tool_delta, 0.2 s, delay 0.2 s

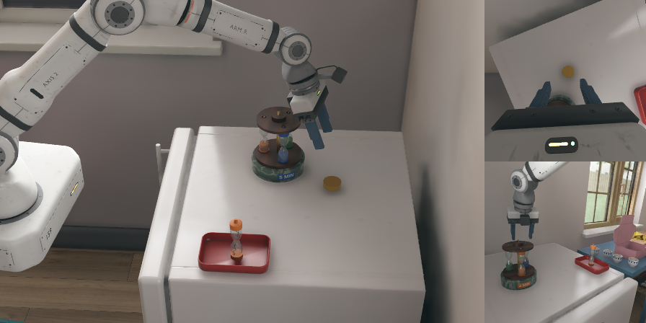R 162 1038 1458, 33 94 -12, -33 0 -94, 58. Camera 1174, -1 60 80, 100 2 0

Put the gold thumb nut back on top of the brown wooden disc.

R506508566499468506500
